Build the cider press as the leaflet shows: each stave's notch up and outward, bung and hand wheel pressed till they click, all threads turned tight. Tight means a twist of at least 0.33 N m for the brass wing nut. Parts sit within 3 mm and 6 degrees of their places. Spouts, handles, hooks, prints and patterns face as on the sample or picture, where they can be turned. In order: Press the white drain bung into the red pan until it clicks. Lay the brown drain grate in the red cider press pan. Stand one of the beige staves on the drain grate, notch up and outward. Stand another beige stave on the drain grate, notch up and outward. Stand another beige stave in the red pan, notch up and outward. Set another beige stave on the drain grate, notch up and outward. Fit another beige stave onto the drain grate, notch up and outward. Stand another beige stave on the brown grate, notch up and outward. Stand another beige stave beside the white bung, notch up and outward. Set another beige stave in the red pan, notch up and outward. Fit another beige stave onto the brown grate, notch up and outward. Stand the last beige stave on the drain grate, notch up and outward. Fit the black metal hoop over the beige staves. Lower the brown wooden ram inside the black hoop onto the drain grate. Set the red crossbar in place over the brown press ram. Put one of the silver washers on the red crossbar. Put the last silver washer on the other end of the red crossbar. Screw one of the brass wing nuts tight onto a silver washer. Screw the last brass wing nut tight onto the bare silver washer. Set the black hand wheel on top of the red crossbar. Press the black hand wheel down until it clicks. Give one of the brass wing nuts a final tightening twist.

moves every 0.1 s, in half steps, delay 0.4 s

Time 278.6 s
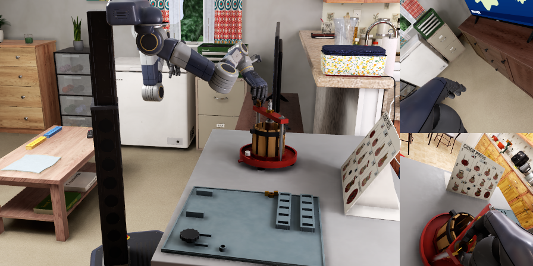C519 R566624713501600501566500425006t511532624i516561626m506545563r490543556l478542551e525586660 L468618841501600491469492405096t515512623i521394624m504394625r487393622l472396602e445627780

R498494498t504495500i499506499m500499506r500496503l501498505
R498496498500498500500i498504500m500500506r500499505l500499503
Ri499501500m500500506r500499503l501499506
Rt501500500m500500505r500501505l501499504
Rm500499504
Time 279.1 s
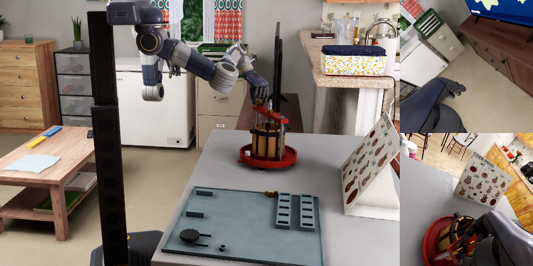C519 R566623713500600500575500434015t511526624i517567626m506545564r490542557l478541552e525585657 L468618841501600491469492405096t515512623i521394624m504394625r487393622l472396602e445627780

R496492498t501501501m500499503r500501503l500500502
R496482498r500500502l500500501
R498474498
R498474500
R498482498500478500500r500499501
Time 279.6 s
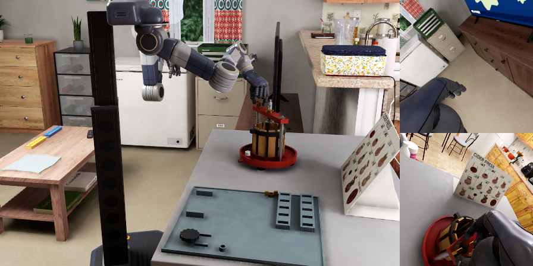C519 R566623713500600500576500434017t514524624i516569626m506544573r490541564l479539558e525584656 L468618841501600491469492405096t515512623i521394624m504394625r487393622l472396602e445627780

R498492498500440500500e488488441
R498498498500412500500e476486413
R496498496500404500500
R496498498500402500500e460490412
R498500500500402500500
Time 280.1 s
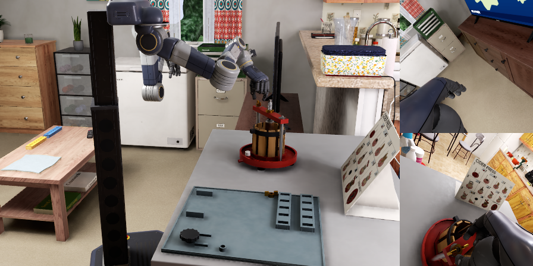C519 R566617713500600500583500445016t515525625i516569626m506543574r490541565l478539559e525582655 L468618842501600491469491405096t515512623i521394624m504394625r487393622l472396602e445627780

R498500500502404498500e458488432
R498498500502406498500
R498498500502408500500e481472462
R500498500502412500500
R500498498502414500500
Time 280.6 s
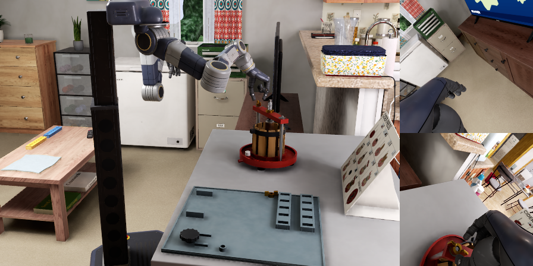C519 R566618713500600499595501531016t515525625i516569626m506543574r490540566l478539559e517579632 L468618841501600491469492405096t515512623i521394624m504394625r487393622l472396602e445627780

R500498498502414500500
R500498500500412500500
R498498502500408498500e538496548
R496498502500404498500
R498498502500402500500
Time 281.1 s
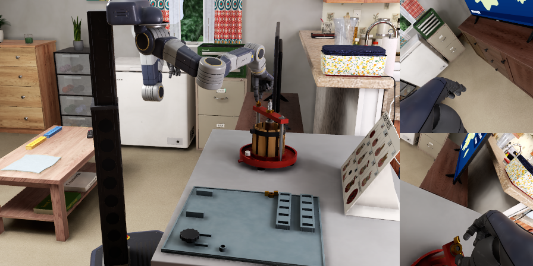C519 R566617712500600500541500591016t515525625i516569626m506543574r490540566l478539559e512574624 L468618841501600491469492405096t515512623i521394624m504394625r487393622l472396602e445627780

R498500502500402500500e554468585
R498500500500402498500e550456589
R498498498500406498500
R496502500500428500500
R496508500498456500500
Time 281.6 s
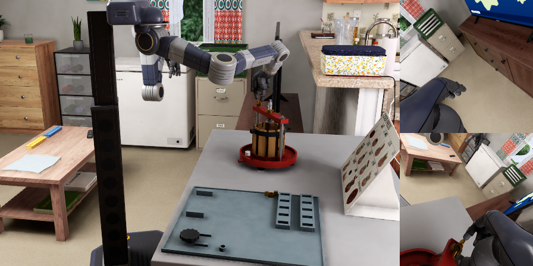C519 R566617713500600500456500590016t515525625i516569626m506543574r490540566l478539559e522573638 L468618841501600491469492405096t515512623i521394624m504394625r487393622l472396602e445627780

R498516498498480500500
R498524496
R498524498
R498520498500500498500
hold
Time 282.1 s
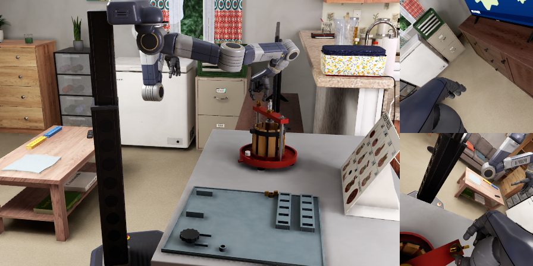C519 R566618713500600501411500546016t515525625i516569626m506543574r490540566l478539559e531566658 L468618841501600491469492405096t515512623i521394624m504394625r487393622l472396602e445627779

hold
R498500500500500500500
Re504490504
hold
hold
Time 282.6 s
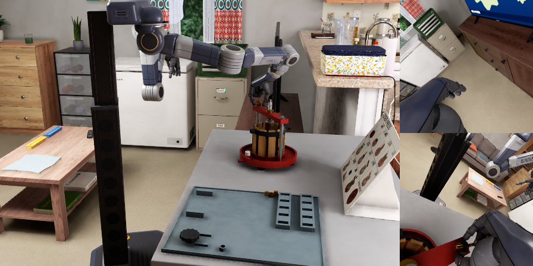C519 R566623713500600500410500544016t515525625i516569626m506543574r490540566l478539559e531568660 L468618841501600491469492405096t515512623i521394624m504394625r487393622l472396602e445627779

R496498500500516500500t500505500i499496500
R496496500500528500500t500506500i499494500
R496496498502522500500t500506500i500494500
R498498498502512500500t500506500i501493500
R498500500500524500500t500501500i501493500
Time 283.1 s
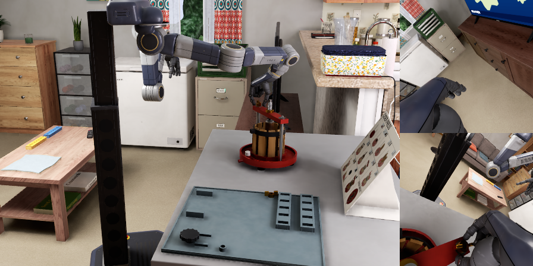C519 R566624713500600500410500544016t515525625i516569626m506543574r490540566l478539559e531567660 L468618841501600491469492405096t515512623i521394624m504394625r487393622l472396602e445627780

R498500500500544500500t502511496i502488496m500500499r500500499
R498500498500562500500t503522491i504478491m500500497r500500497l500500497
R498500496500574500500t504532486i505472486l501500497e467520429
R498498498500586500500t505530487m500500497r500500497
R498498498500596500500t508529488i503472487m500500497r500500497l501501498e451516421
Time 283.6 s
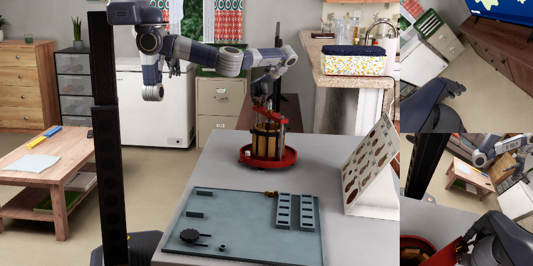C519 R566623713500600500424500565008t514530625i515563627m506543574r490540566l478539559e529569653 L468618841501600491469492405096t515512623i521394624m504394625r487393622l472396602e445627780

R502498498502598498500t512529488m500500497l501501498
R502498498502596498500t514529488m500500497r500500497l500500498
R502498498500590498500t516529488m500500497r500500497l500500498e470486455
R502498498500584500500
R502498498500574500500t519529488i502472487m500500497r500501498l500501498
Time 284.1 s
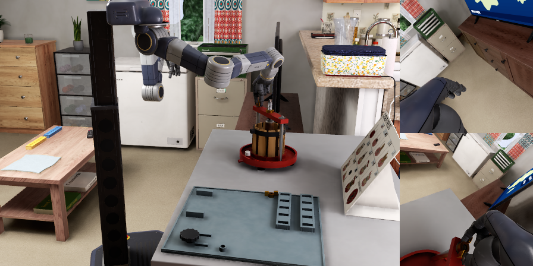C519 R565624713500600500491500600003t507534623i518560625m506543569r490540561l479540556e519575634 L468618841501600491469492405096t515512623i521394624m504394625r487393622l472396602e445627780

R502498498500562498500t521530488r500501498l500501498
R502496496498540498500t525530488m500501498
Rt529530488r499501499l500501499
R505496494498508500500
R503496494
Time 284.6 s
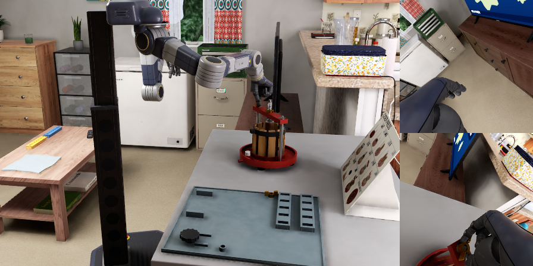C519 R565624713500600501560499580001t501535622i520558625m507543565r490541558l479541553e512573624 L468618841501600491469492405096t515512623i521394624m504394625r487393622l472396602e445627780

R503498494498502500500t520527490i501477489m500501499r500501499
R503498494498478500500t508510498i500491497m500500499r500501500
R501498494498450498500t499500500i500501500m500499500r500499500
R500498496498438498500t497499500i500501500m500499501r500499500
R500498498498438500500t496497499i500501499e516502520
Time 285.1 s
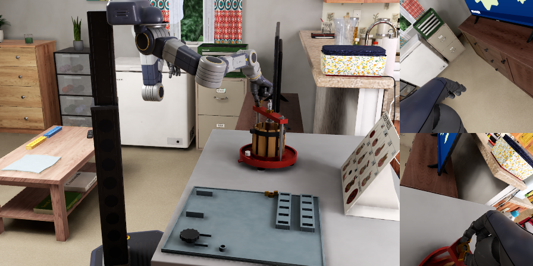C519 R565624713500600501568499573002t503534622i519559625m506544564r490542557l478542551e512573623 L468618841501600491469492405096t515512623i521394624m504394625r487393622l472396602e445627780

R500496498500450500500t498496499i500502499
R498494500500466500500t505490501i499508500m500500504r500499504l500500502
R496494500500482500500t509491502i497510500m500500506l501498505
Rt510494502i497507500m500500506r500499507l500499503
Rt507497501i497502500m500500506r500500505l501498505
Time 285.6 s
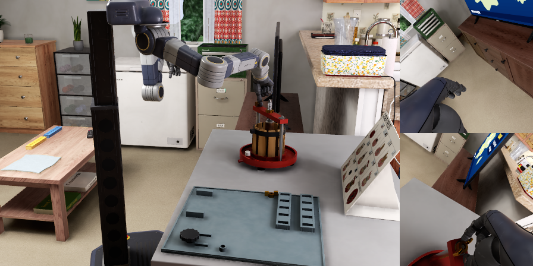C519 R566623713500600500528500596007t502532622i519563626m506544564r490541556l478542551e514573625 L468618841501600491469492405096t515512623i521394624m504394625r487393622l472396602e445627780

Rt505499500m500500505r500500504l500499504
Rl501499503
Ri500499500r500500502l500500502
R496490498500502500500
R497472494500504500500
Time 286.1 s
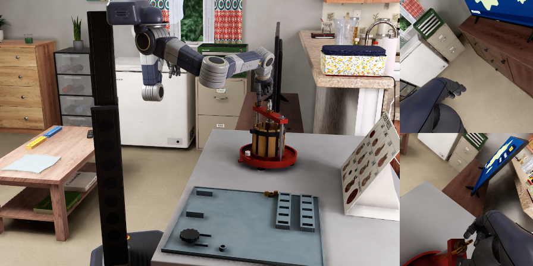C519 R566623713501600500517500599020t512523624i516572625m506544571r490540563l478540556e515574627 L468618841501600491469492405096t515512623i521394624m504394625r487393622l472396602e445627780

R496458480500510500500e494474481
R496458457500522500500e479470464
R496470437500532500500e462480452
R497486429500536500500e452492451
R497498429500536500500e450496455
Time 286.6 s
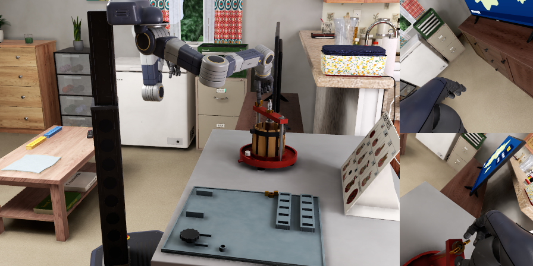C519 R566619712500600501519499598020t515522624i515572626m507544574r490540566l478539559e515573626 L468618841501600491469492405096t515512623i521394624m504394625r487393622l472396602e445627780

R497506429500536500500e448500459
R497512429500538500500t500501500i500499500e447502463
R496514431500538500500e447504467
R496514431500536500500e448502471
R497514429500536500500e450500475
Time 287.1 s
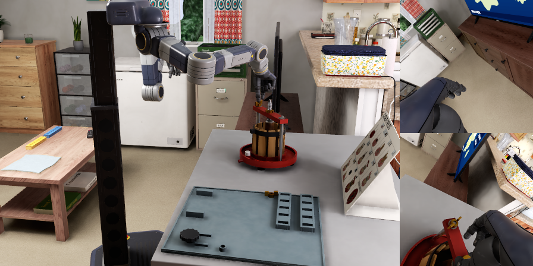C519 R565614696501600500545499589020t515522624i515572626m507544574r490540566l478539559e504568614 L468618841501600491469492405096t515512623i521394624m504394625r487393622l472396602e445627780

R497514429500536500500
R497514429500536500500
R496512431500536502500
R496512431500538502500e459500486
R497514429498538500500e461500488
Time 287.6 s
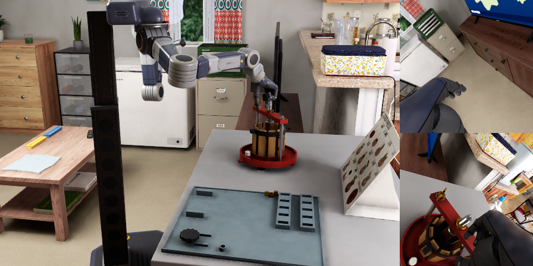C519 R565618677501600501573499568019t515523624i515571626m507544574r490540566l478539559e489569605 L468618841501600491469492405096t515512623i521394624m504394625r487393622l472396602e445627780

R497514429498536500500e461504490
R494514431500536500500e464508495
R496514431500536500500e470510497
R496512431498536500500i500499500e472510497
R497512429498538500500e476512500
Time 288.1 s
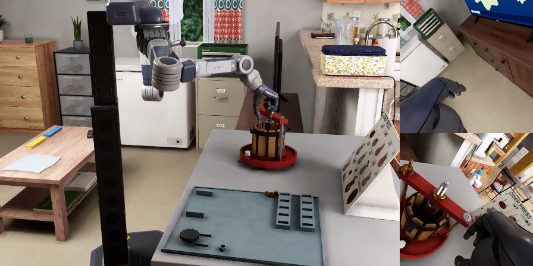C519 R565622656500600501594500535019t515523624i515571626m507544574r490540566l478539559e477570601 L468618841501600491469492405096t515512623i521394624m504394625r487393622l472396602e445627780

R497514429500538500500e476512500
R496514431500536500500e478510500
R496514431500536500500t500501500e484510502
R496514431500538500500
R496520433498538500500
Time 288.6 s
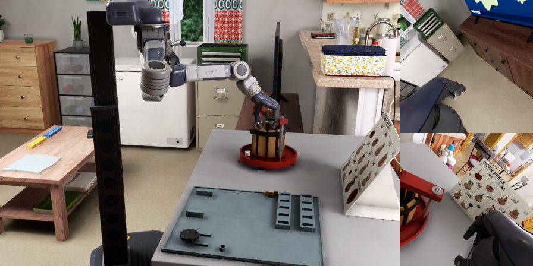C519 R564626636500600501600500501019t515523624i515570626m507544574r490540566l478539559e468573600 L468618841501600491469492405096t515512623i521394624m504394625r487393622l472396602e445627780

R496530435498536500500
R498542440500536500500
R497558443500538500500e505530513
R496574453498536500500i500499500e510538517
R497590464498532500500e512548523
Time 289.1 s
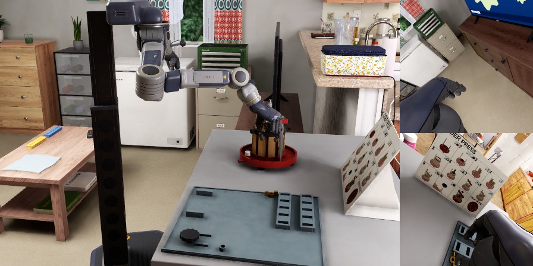C519 R564632617500600501594500466018t515524624i515570626m507544574r490540566l478539559e464577601 L468618841501600491469492405096t515512623i521394624m504394625r487393622l472396602e445627779

R498596476500526500500e515552530
R497596486500522500500e517548532
R499584494498516500500e515540528
R498560498498510500500
R498534502498506500500
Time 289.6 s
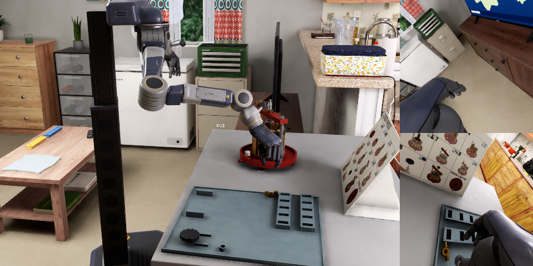C519 R563652604500600501578501438018t515524624i515570626m507544574r490540566l478539559e465587606 L468618841501600491469492405096t515512623i521394624m504394625r487393622l472396602e445627780

R498512502
hold
R498498500500500498500
hold
hold
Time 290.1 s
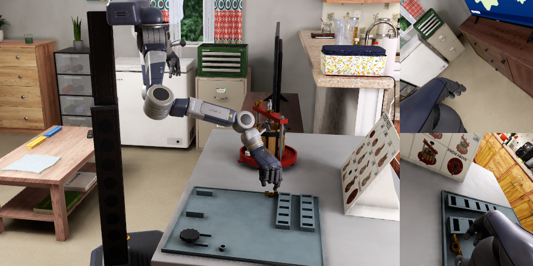C519 R563669603500600500571500429018t515524624i515570626m507544574r490540566l478539559e468596612 L468618841501600491469492405096t515512623i521394624m504394625r487393622l472396602e445627780

hold
hold
R500496504
hold
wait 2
R502502498500496500500
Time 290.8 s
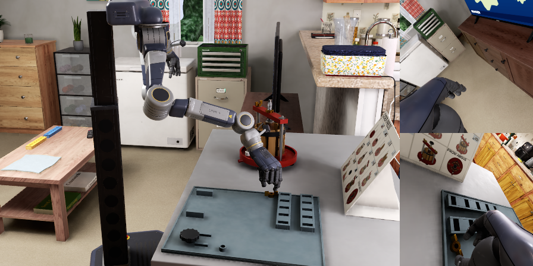C519 R564669603500600500571500429018t515524624i515570626m507544574r490540566l478539559e468597612 L468618841501600491469492405096t515512623i521394624m504394625r487393622l472396602e445627780

R508506497500492500500
R506514499
R502522500500496500500
R500524502
R498520502500500500500t500503500i500495500
R498516502t500504500i500495500
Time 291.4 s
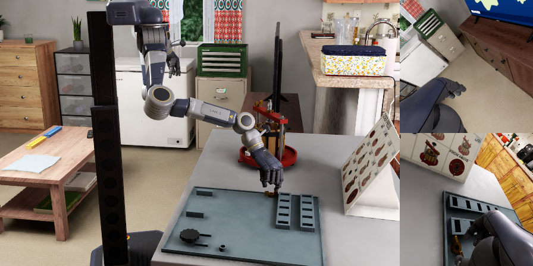C519 R564669603500600500572500431018t515524624i515570626m507544574r490540566l478539559e469597612 L468618841501600491469492405096t515512623i521394624m504394625r487393622l472396602e445627780

R498512500t500504500i500495500
Rt500504500i500495500
Rt500504500i500495500
Rt500499500i501494500
Rt500503499i501495498
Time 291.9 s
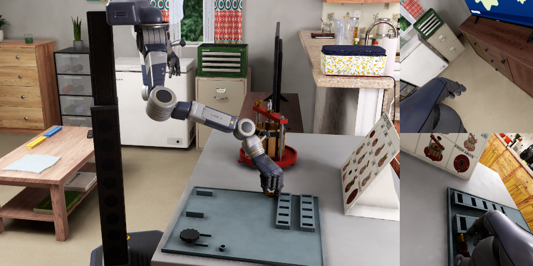C519 R565675603500600500574500433014t515526624i515565626m507544574r490540566l478539559e471599614 L468618841501600491469492405096t515512623i521394624m504394625r487393622l472396602e445627780

Rt501509498i502491497m500500497r500500498l501500498
Rt501515496i501489495r500500497
R498498502i501489496m500500497l501500497
R498484502i502488496m500500497r500500497e501488492
R498466500t501509498i501492498m500500497r500500497l501500498
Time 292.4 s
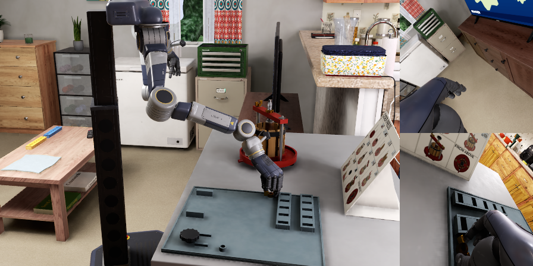C519 R565676602500600500574500433010t515527624i516560626m507544574r490540566l478539559e471599614 L468618841501600491469492405096t515512623i521394624m504394625r487393622l472396602e445627780

R498460498t502505499i501495499m500500497r500500497l500500498
R498464500m500500497r500500497l500500498
R500476502m500500497r500501498l500501498
hold
hold
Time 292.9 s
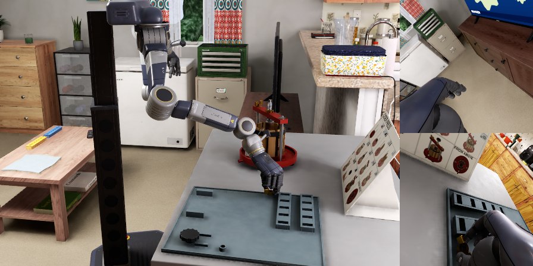C519 R565674603500600500574500433008t514529624i516560625m507544570r490540562l479539556e470597613 L468618841501600491469492405096t515512623i521394624m504394625r487393622l472396602e445627780

Rt500506499r500502499
R498496500
R498478502500492500500
R497458506500484500500
R501444514500476500500e488466475
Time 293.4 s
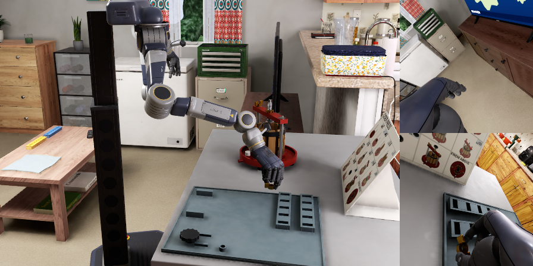C519 R565668603500600500574500433009t516529624i516561626m507544566r490540559l479540553e469596612 L468618841501600491469492405096t515512623i521394624m504394625r487393622l472396602e445627780

R504438524500468500500e493456471
R507442531500464500500e494456475
R509450537500462500500e500460480
R508456539500462500500e504462482
R510460541500462500500e505464484
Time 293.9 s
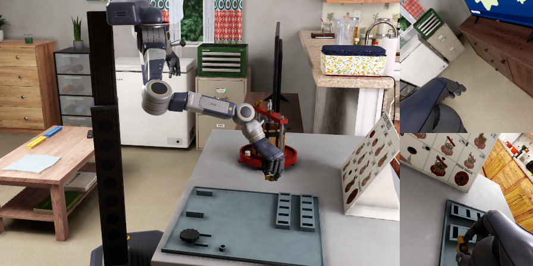C519 R566659604500600500582500443009t515529624i516561626m507544566r490542558l479540553e468591608 L468618841501600491469492405096t515512623i521394624m504394625r487393622l472396602e445627780

R510464543502462498500e509466487
R510466545502464500500
R510466543500464500500t501507498
R510466543500462500500t501506499
R510468543500462500500
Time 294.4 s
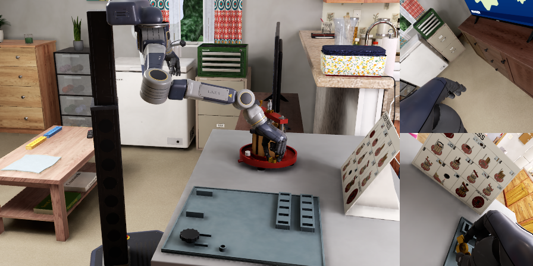C519 R568648613500600500596500473009t515529624i516561626m507544566r490542558l479540553e468580603 L468618841501600491469492405096t515512623i521394624m504394625r487393622l472396602e445627780

R510468545500462498500
R510466543500462498500
R510466543500462500500
R510468543500462500500e530490505
R510468543500462500500e530488505
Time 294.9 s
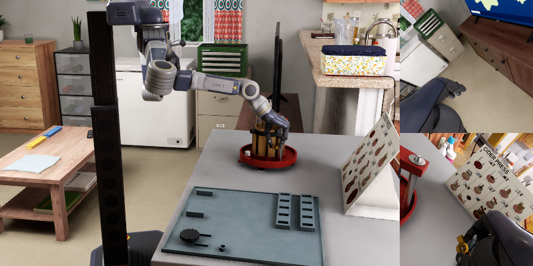C519 R572638626500600500599500511009t515529624i516561626m507544566r490542558l479540553e472573601 L468618841501600491469492405096t515512623i521394624m504394625r487393622l472396602e445627780

R508466543502462500500
R508466545502462500500
R510466543500462500500
R510468543500462500500
R510468543500462500500
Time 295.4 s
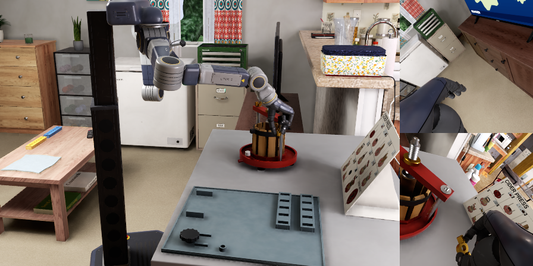C519 R575630638500600500589500546009t515529625i516561626m507544566r490542558l479540553e478570602 L468618841501600491469492405096t515512623i521394624m504394625r487393622l472396602e445627780

R510468543500464500500e545484516
R510466543500464500500
R508468543500462500500
R508470543500462500500
R510474543500462500500
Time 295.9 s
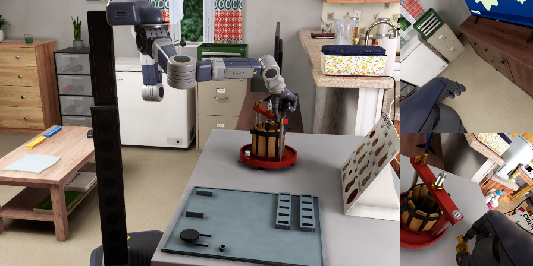C519 R579621650500600501567500574009t515529625i516561626m507544566r490542558l479540553e488569605 L468618841501600491469492405096t515512623i521394624m504394625r487393622l472396602e445627780

R508482541500462500500
R509490537500464500500
R507502531500466500500e541492534
R504516526500468500500
R500526516500474500500t502506498
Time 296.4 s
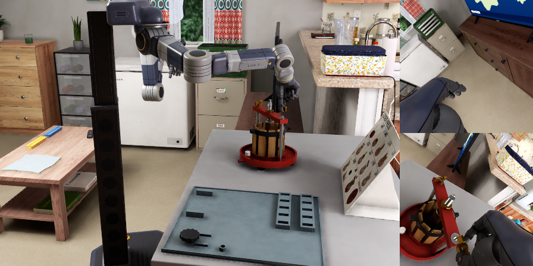C519 R582614661499600501537500593009t515529625i516561626m507544566r490542558l479540553e501566611 L468618841501600491469492405096t515512623i521394624m504394625r487393622l472396602e445627780

R499530508500482500500
R498518502
hold
hold
R498498500
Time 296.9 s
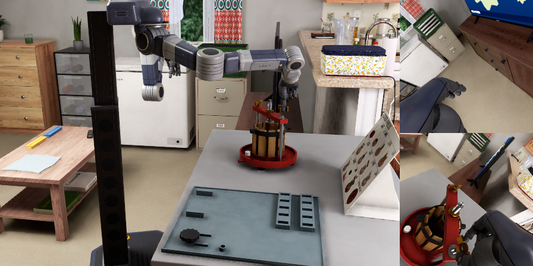C519 R584616668499600501510500599009t515529624i516561626m507544566r490542558l479540553e511566620 L468618841501600491469492405096t515512623i521394624m504394625r487393622l472396602e445627780

hold
R498502500
R496504500
R496508500
R498510500
R498510500
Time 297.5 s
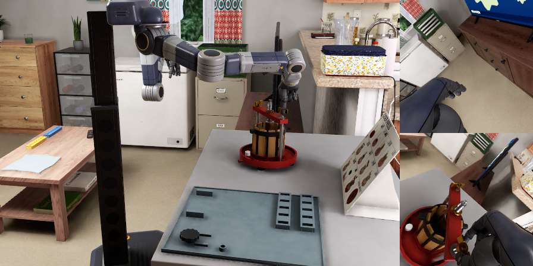C519 R584619668499600500507500600009t516529624i516561626m507544566r490542558l479540553e512567621 L468618841501600491469492405096t515512623i521394624m504394625r487393622l472396602e445627780

R498510502
hold
hold
R498500500500530498500t499508499i500492498
R498502500500562500500t499506499i500494498m500500499r499500499l500501499e452502455
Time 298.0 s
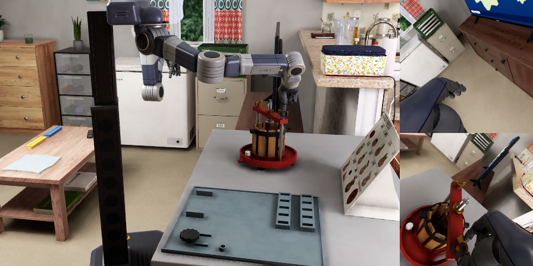C519 R584621668499600500507500600008t516529624i516561626m507544566r490542558l479540553e512569622 L468618841501600491469492405096t515512623i521394624m504394625r487393622l472396602e445627780

R496500500500574500500t499507499
R496500500500576500500t501508498i501493498
R498500500500576500500t503509498i501492498m500501499r500501499l500500499
R498498500500570500500t504510497i501491497e476468476
R498498500500544498500i501490497m500501498r500501499
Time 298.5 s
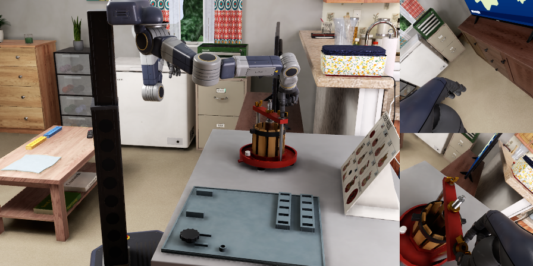C519 R584622668499600500529500596008t515529624i516560625m507544565r490542558l479541553e507570617 L468618841501600491469492405096t515512623i521394624m504394625r487393622l472396602e445627780

Rt504510497
Rr500500499l500501499
Rt504512497i502489496
hold
hold
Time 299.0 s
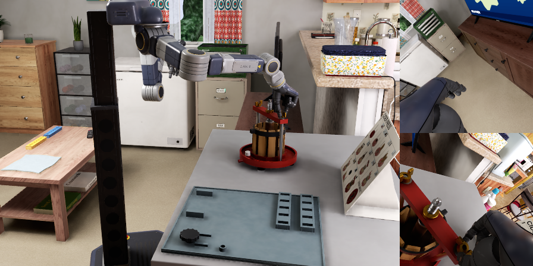C519 R584622668500600500578500562007t514530624i516560625m507545564r490543557l478541552e499565609 L468618841501600491469492405096t515512623i521394624m504394625r487393622l472396602e445627780

Rt504512497
R496500500
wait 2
R496496500t503509498i501491498
R494492501500502500500t501503499i500497499
R491492513500508500500t500499500i500501500
R491492531500516500500t500497500i500501499e514480505
R508494547500518500500t500497500i500503500e534478519
